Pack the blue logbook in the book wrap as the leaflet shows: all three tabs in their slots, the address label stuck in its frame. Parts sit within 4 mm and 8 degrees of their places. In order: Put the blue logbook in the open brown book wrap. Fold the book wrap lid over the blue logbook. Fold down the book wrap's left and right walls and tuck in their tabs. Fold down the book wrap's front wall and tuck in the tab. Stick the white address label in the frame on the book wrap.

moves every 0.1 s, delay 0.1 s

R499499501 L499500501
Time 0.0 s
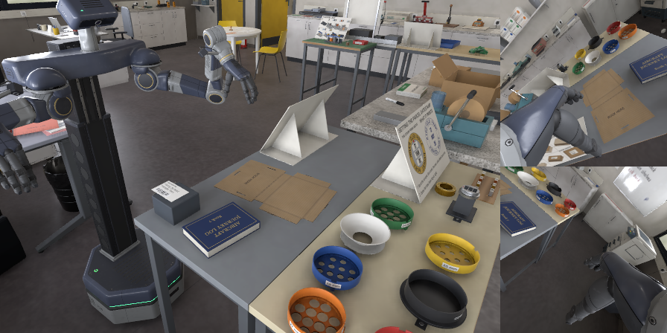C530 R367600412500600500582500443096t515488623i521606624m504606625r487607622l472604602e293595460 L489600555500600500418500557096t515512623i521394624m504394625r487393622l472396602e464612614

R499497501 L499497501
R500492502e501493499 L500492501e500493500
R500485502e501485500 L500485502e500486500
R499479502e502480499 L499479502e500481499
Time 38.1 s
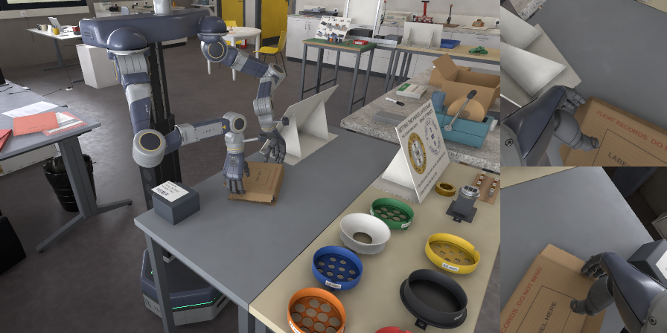C530 R496666507525589539472545415057t515508624i521582625m505578622r485585620l473584610e428610468 L526668554480592467431463438078t515500625i521407625m504406625r487406622l472405607e528600629

R502520506500500499500i500505501 L500512497501500500500i500498500
R502517508i500501500r502505502 L500507497
Rm500516507
R503510511505500497500m500520508 L499500498498500502500i501502500
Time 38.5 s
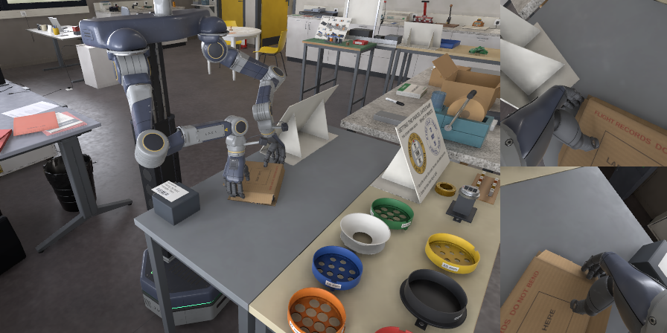C530 R496669506524590536471542414056t515509624i521586625m504572618r488589622l472588610e428611469 L526671553481593468431465437079t515500625i520404625m504407625r487406622l472405607e527601627

R504508513506500497500m499522509r500499500 L498499497497501503500e501497502
R505508514507500497500m500524509 L497498495497501503500i502503501
R505509514507499496500m500524509r500496500 L497498494497501503500i502506501
Rr500494500 Li502508502
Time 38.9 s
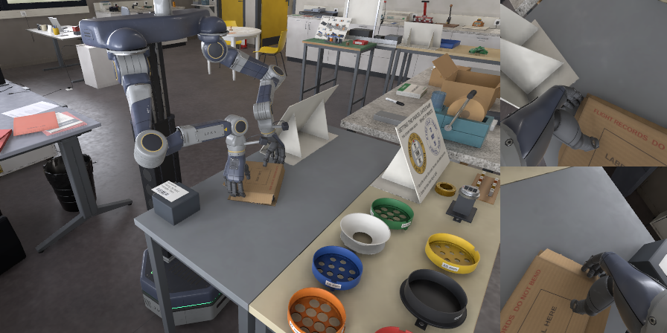C530 R497668507525588540472546416059t515509624i521586625m503578619r488591622l472588610e428611469 L525671552479592466432462438082t515500625i520400624m504406625r487406622l472405607e528601628

R503511513r500495500 Li502511502
R502506510i500499500m500504502r499494500 Li501513502
Rm500491499r500492501 Li501514502
Rm500488498r500491501 Li501515502
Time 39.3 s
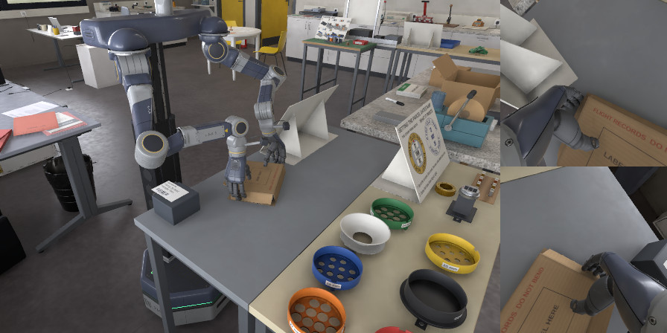C530 R498669508525588540473546416070t515508624i521587625m504598627r488591621l472588610e427612469 L526670552478591466432461438082t515500625i521400624m504407625r487406622l472405607e528601628

Ri500497500m500489499r500490501 Li501516502
Rm500486498r500490501 Li500518502
Ri500498501m500486499r500490501 Li500519502
Rm500485499r500490501 L497501497498498501500i500520502
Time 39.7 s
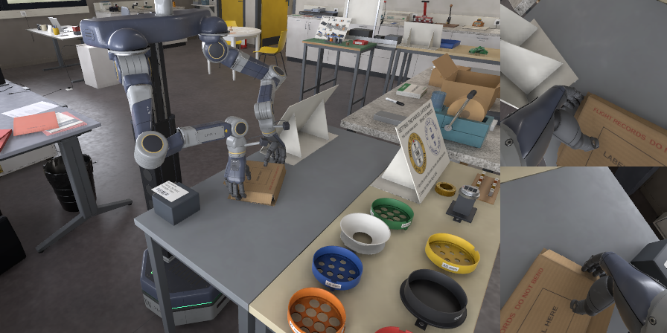C530 R498669507525588541473547416065t515508624i521585625m504592625r487588621l472588610e427612469 L526670552479592466432461438081t515500625i521401624m504407625r487406622l472405607e528601628

Rm500486499r500490500 L498501498498492501500i500521502
Rm500486499 L499501498499488501500i500521501
R502503510504501498500i501500500m501486499 L499501498499487501500i500520501
R500502504m501486499 L500501498499487501500i500519500
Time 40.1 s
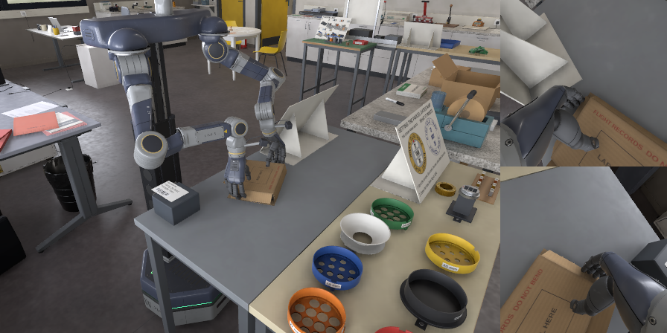C530 R498670508525588541473547416063t515508624i521584626m504588625r487584621l472588610e427612469 L527670552486592463443462427078t515500625i522407625m504407625r487406622l472405607e526603627

R497501494i500501499r501494500 L500502498499486501500e498506494
R495497488m501488499 L499501498499489501500i499515500
R495491485502499499500m500493500r501503500
R500483488501495499500i500501500m500498500r500506500e496488490 L497500497i499509501
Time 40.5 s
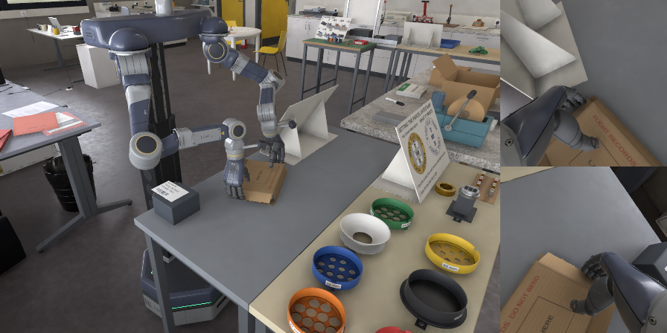C530 R496669504526586543473549417057t515509624i521585625m505576624r488579621l472588610e423612468 L529671552491592462455462419074t515500625i522415626m504407625r487406622l472405607e526605625

R507475492500489499500m500502501r500506500e507482489 Li499503501
R520478495500485500500m500508501e519482493 Li499497501
R536489496499483500500m500509501r500502500e532482499 Li499495500
R540501497499485500500 Li499494500
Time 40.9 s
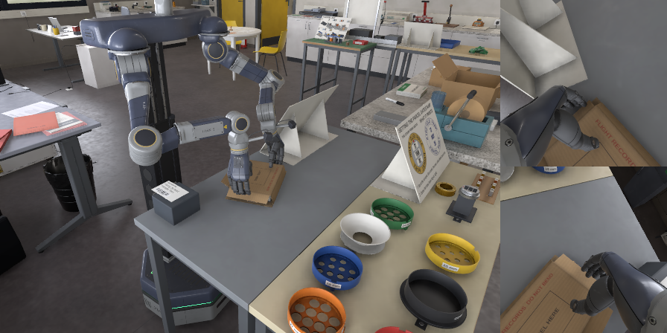C530 R505660500517587547492549413060t515509624i521585625m504582625r488585621l472588610e429603464 L528670552491592461455462420073t515500625i521417627m504407625r487406622l472405607e526605625

R532511499499489500500m500503500 Li500493499
R518512500500494500500 Li500493499
R506505500 Li501494499
Li501495499
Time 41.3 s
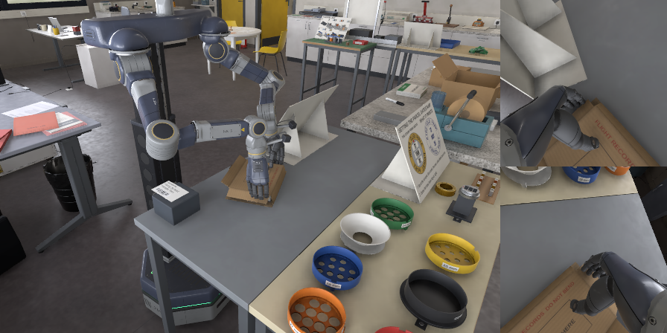C530 R515664500510587549501549413062t515509624i521585625m504585625r488586622l472588610e437602467 L528671552491592461455461420077t515500625i520410626m504407625r487406622l472405607e526605625

R498500500 Li501496500
hold
Rm500501500
hold
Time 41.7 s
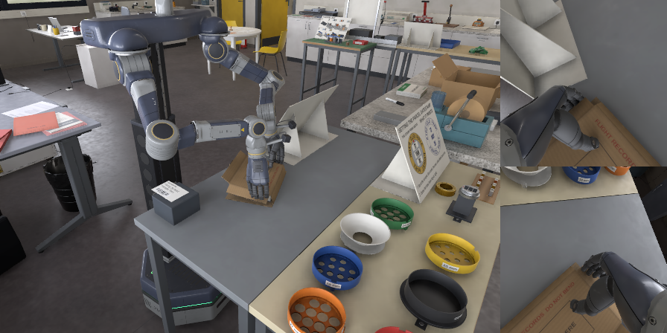C530 R514664500511587548501549413062t515509624i521585625m504584625r488586622l472588610e437602467 L528671551491592461455461420079t515500625i521404625m504407625r487406622l472405607e526605625

R496503498500501500500 L498500499500501500500i500502500
R493507495500503500500m499502501 L497500498500503500500t500499500m500501500r500503500l500503501
R493511495499504500500 L496500497500503499500t500495500i500504500m500502500r500505500l500504502
R496513498 L497500496500502499500t500490501i500507501m500503500
R498513501498501500500 L497501496501501500500t500501500i500505501m500499500r500497500l500497499
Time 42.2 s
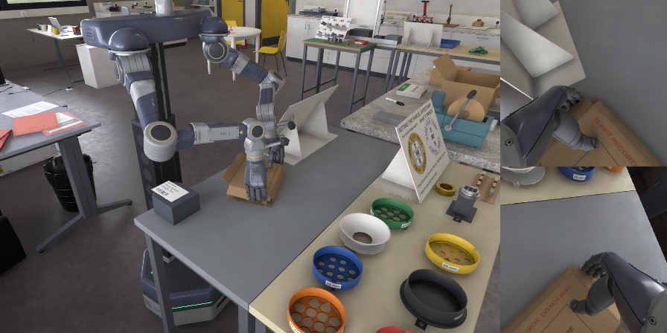C530 R513667498513587547498548412062t515508624i521585625m504585625r488586622l472588610e435604467 L528671551490592461452462421078t515498625i521403625m504408625r487409622l472408608e526605625

R499511502498500500500m500502500 L497501495t500504499r500496500
R499508502e503500502 L497501495t500505499i500506501m500498500
R499505502 L497501497500500499500t500504499i500508501
R499502502m500499500 L497499497t500502500i500509501
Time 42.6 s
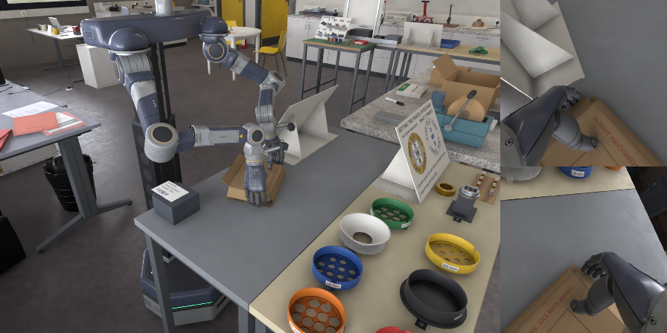C530 R513671498513589545497545411063t515508624i521585625m503587625r488586622l472588610e435605468 L527672550490592463452463421081t515500624i521401624m504406625r487405622l472405607e526605623

R500500503503500499500 L496497496498501501500i500510501r500501500
R500498505504499499500 L496496494497501502500i500511502
R501498507504499499500i500499501m501499500 L496496492t500499500i500512502
R501498507504499499500i500497501m501498500 L496497493498501501500i501513502
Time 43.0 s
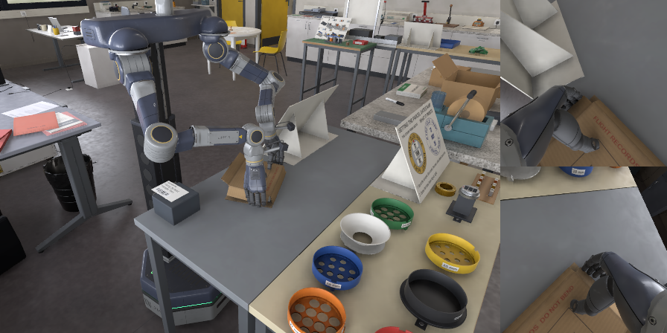C530 R513671498513588546497547412064t515508624i521587625m503587625r488586622l472588610e435605468 L527671549489591461452461421083t515502624i521402624m504406625r487406622l472405607e526606623

L497498495t499498500i501515502
Rt500505500i500496500m500498500r500497500l500497500 Li501515502
Rt500508500i500494500 Li501516502
Lt498497501i501517502
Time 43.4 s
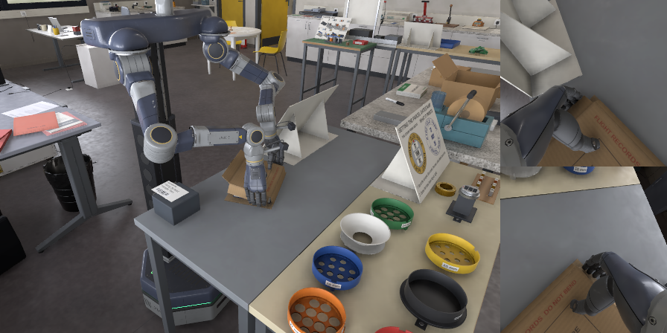C530 R513670499513586549497549413066t515509624i520590625m504588625r488585622l473586610e435605468 L527671548488591460453459422082t516501624i521402625m504406625r487406622l472405607e526606623

Li500517501
Li500517501
Lt498496500
Li500516501
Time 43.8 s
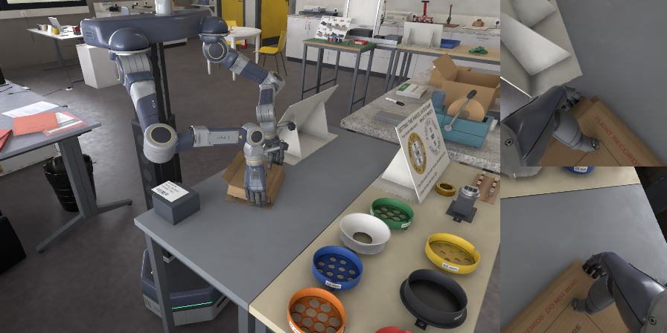C530 R513670499513586549498550413064t514512624i520591625m504589626r488583622l472585610e434605468 L527671548488591460453459422081t515501625i521405625m504406625r487406622l472405607e526606623

R500500503 L498498502t499496500
R499500500500500500500 L500498508500501499500i500517501
R499499499 L501494511501501499500
L501488509i500511500e504492506
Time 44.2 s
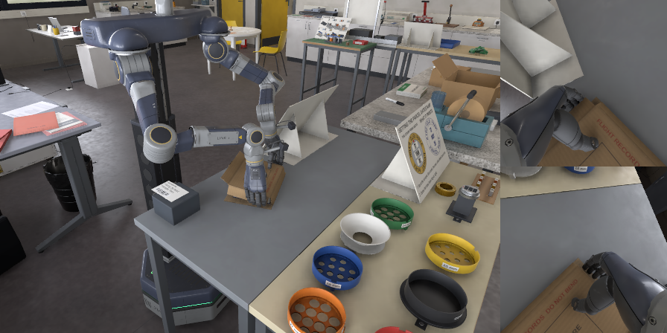C530 R513670499513586549497550413063t514512624i520591625m504589626r488583622l472585610e434605468 L527671550488591460452460422076t514499624i521411626m504406625r487406622l472405607e525606625

L500484504t500501500i500506500e505491502
R499500502t500502500i501496500 L499482499t501502500i500504500e505493498
Rt500501500i501497500m500499500 L497486493i500502500
Rt501500500 L495494488i500501500
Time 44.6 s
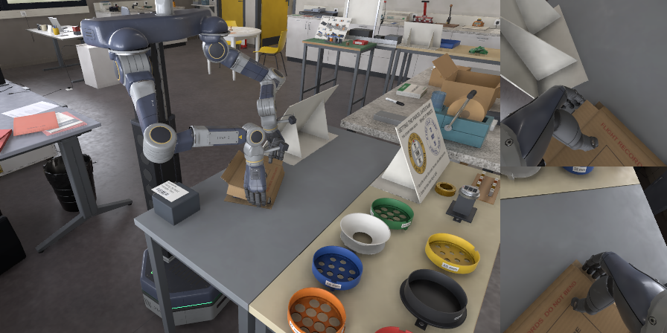C530 R513670498513586549497550413062t515512624i521589625m504588625r488583622l472585610e434605467 L528664552488591461452460422074t515499624i521414626m504406625r487406622l472405607e527603625

Rt500499500i500498500 L495502488i499502500
L496508491i500504500
Rt500498500 L497511494
Ri500498501m500499500 L498513497500500499500
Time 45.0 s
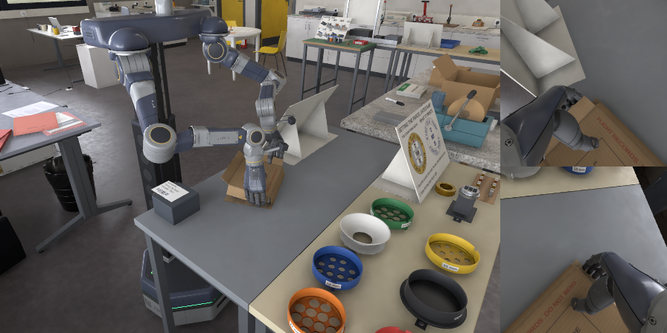C530 R513670498513586549497549413063t515512624i520590625m504589625r488583622l472585610e434605467 L527666548489591461452461421078t515499624i520407625m504406625r487406622l472405607e527604622

Rt500499500 L497512497
Rt500503500i501496501m500498500 L498510496501501499500
Rt500506500i501494500m500497500 L498507495i501507502
L497503495499501501500e501499497
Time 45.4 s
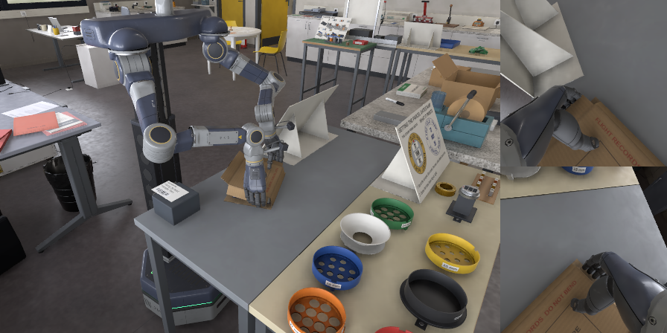C530 R512670498513587548497549413063t515512624i521591626m504589626r488583622l472585610e434605467 L527671548490592463451463421079t515500624i520406625m504406625r487406622l472405607e526606620

Rt500495500i500494500m500496500r500503500l500503500 L497500494497500501500e501498498
Ri500493500m501495500 L496498492497501501500
Ri500492500 L495497492497501501500
Ri500491500m501495499 Li501510501
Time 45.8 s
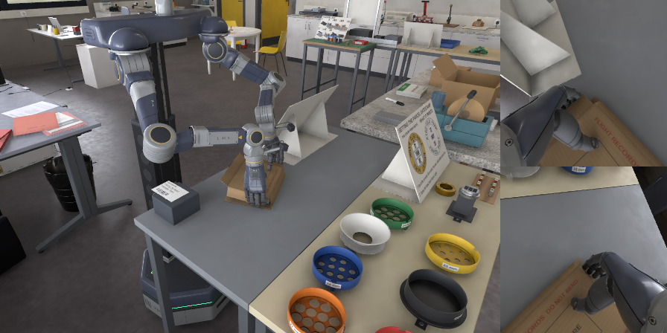C530 R512671498513587548497549413064t515510624i521590625m504587626r488585622l472588610e434605467 L526671546489591461452460422080t515500624i521404625m504406625r487406622l472405607e526606620

Ri501491500
Rt500499500i501490500m500496499 Li501511501
Ri501490500
Ri500489500 Li500510501
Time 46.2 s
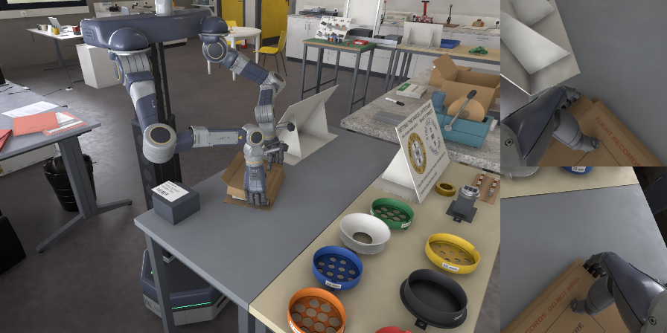C530 R512671498513586549497549413064t515509624i521589625m504586625r488586622l472588610e434605467 L526670545489591460452460422079t515500624i521406625m504406625r487406622l472405607e526606620

Rm500497500 Li500510501
Ri500489500 Lt499499500
Ri500489500 Li500510501
Ri501488500
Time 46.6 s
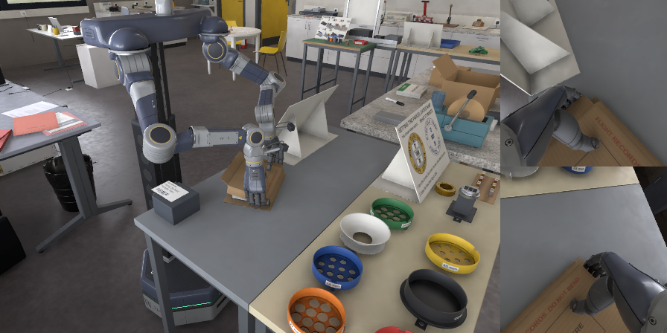C530 R512671498513586549497550413063t515508624i521587625m504584625r488586622l472588610e434605467 L526670545489591460452459422079t516500624i521406625m504406625r487406622l472405607e526606620

Rt499500500
Rm501499501
Ri500489500m501500501
Ri500489500m500501500 Lt498499500
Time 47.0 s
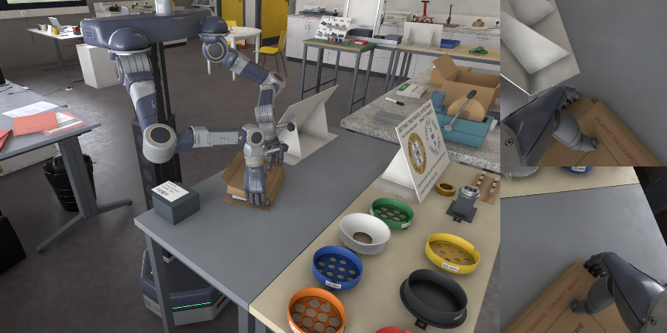C530 R512671498513586549497550413062t515508624i521586625m504583625r488586622l472588610e434605467 L526670545489591460452459422079t515500624i521407625m504406625r487406622l472405607e526606620

Rm500501500
Ri500489500m500501500 Lt498498500
Rm500501500 L497499499
R499498501 L499499504500501500500
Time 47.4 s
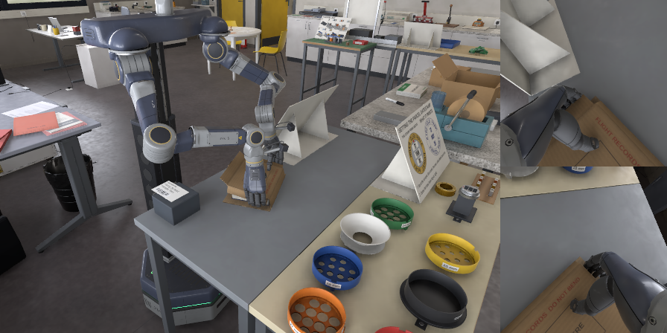C530 R512671498513586549497550413062t515508624i521586626m505584626r488586622l472588610e434605467 L526670545489591460452459422079t515500624i521407625m504406625r487406622l472405607e526606620

R498498499 L501497510501501500500t499499500
R498498499500500499500t500501500 L501492510501501499500t500499500i500507501
Rt500502500i500491499 L501486507i500503501
Rt500503500i500493499 L500482501t501500500i500500501
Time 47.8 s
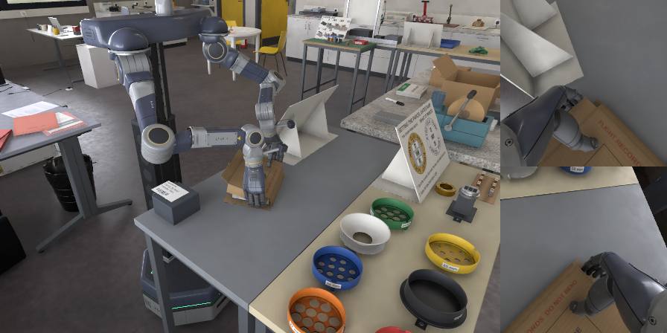C530 R512670497513586549497550413063t515506624i521582626m504585626r488586622l472588610e433605467 L527668549489591461451460422074t514499624i521414626m504406625r487406622l472405607e526605623

Rt500504500 L498482495t501501500i500499500e506493493
Ri500495499 L495489489i500499499e506495486
R499499502t500505500i500496499 L494497485i500500499
Rt500506500 L495504488
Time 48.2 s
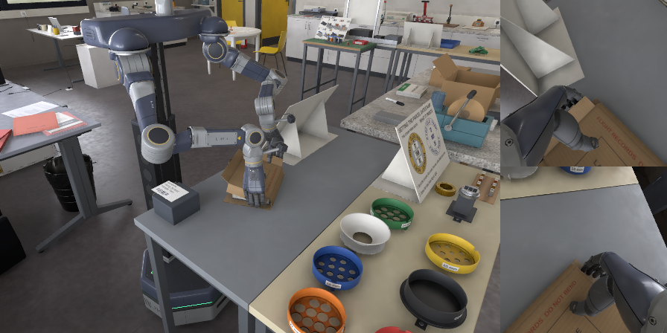C530 R512670497513586549496550413062t515507624i521583625m504585626r488586622l472588610e433605467 L526663545489591461451461422079t515499624i521404625m504406625r487406622l472405607e528603619

Ri500495500 L496508493
L496510495
L496509495i500510502
Rt500501500 L496508494i500511502
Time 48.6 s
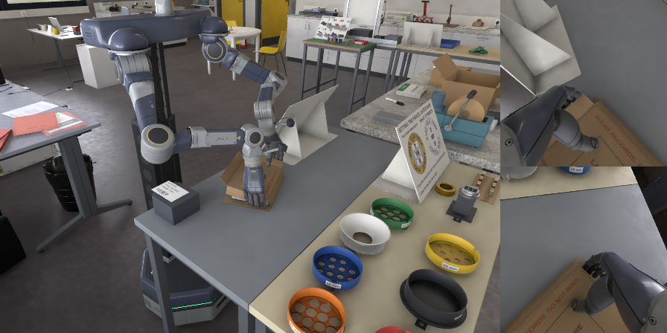C530 R512670497513586549496549413060t515511624i521586625m504585626r488586622l472588610e433605467 L526666544490592461452461422081t515500624i521401624m504406625r487406622l472405607e527604618

R500498502t500500501 L496508493i500513502
Rt500499501 L495507492i501514502
R500498503 L495505492i501514502
R500498504500499499500t500498500 L495504491i501515502
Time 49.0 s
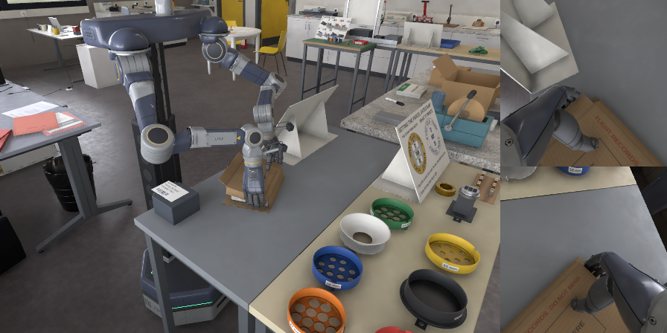C530 R511670496513587548496549413061t515510625i520587625m504585625r488586622l472588610e433605467 L525669542490592461452461421080t515500624i521402624m504406625r487406622l472405607e527606616

R501498505i501490501 L495503490498501501500
Rt500498499i501488501 L495502492i501516502
Rm499499500 Li501517502
Ri501485500m499498499 Li500518502
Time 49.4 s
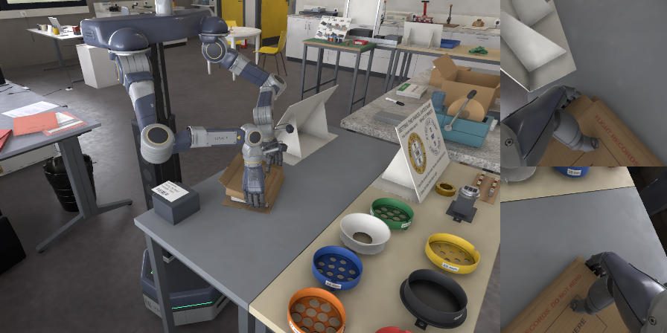C530 R511670495513587547496548412065t515509625i520590625m504587626r488586622l472588610e433605467 L525670540489591461452461422080t515500624i521403624m504406625r487406622l472405607e526606614

Li500518502
Ri501484500 Li500518502
R500499506i501483499m500498500 Lt500496500i500512502m500504500r500503500l500503501
R498500502502499499500 L500500503495502503500t500495500i500505501m500505500r500505500l500504502e500498514
R496500497i501482499 L504501511491503505500t500495500i500503501m500505500r500505500
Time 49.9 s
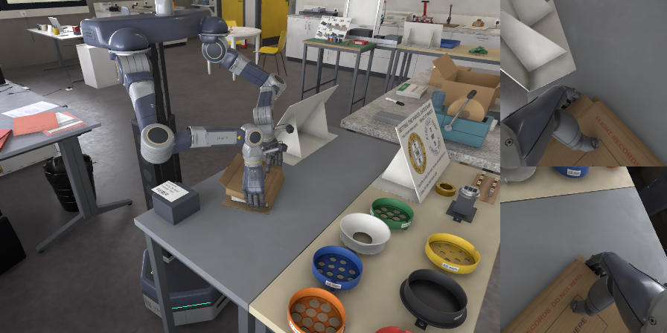C530 R511670495514587547496548412065t515508624i521589625m503586625r488586622l472588610e433605466 L525670540489591461452461422078t515499624i521404625m504407625r487407622l472406607e526606614

R496500494503499499500 L505502515493503504500t500495500i500501500m500505500r500505500l500505501
R496501492503499499500m501501500 L504502515t500489500i500506500m500503500
R497503493506499499500t499502501i500494500e493500497 L504500515500500500500t501477498i500513500m500505499
R498506494508499499500i500499500 L504498514t502467495i500519500m500509499
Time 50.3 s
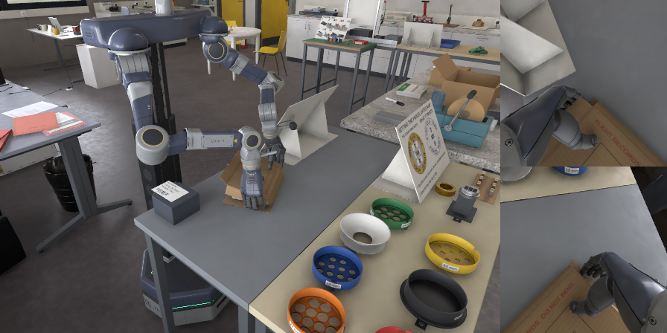C530 R510671492514585551497552415058t515507624i522574625m504585625r488586622l472588610e428606465 L527670546483587453452451427062t515489624i521411625m504414625r487414622l473415610e524606627

R499504497506500499500t500501500i499502500 L502491510t500507500i500501500m500500501
R499501500i499505500 L500483505t499520501m500497501e505492503
Ri499506501 L499479499t499522502e507491498
Ri500507501 L498478494t499507500e507493492
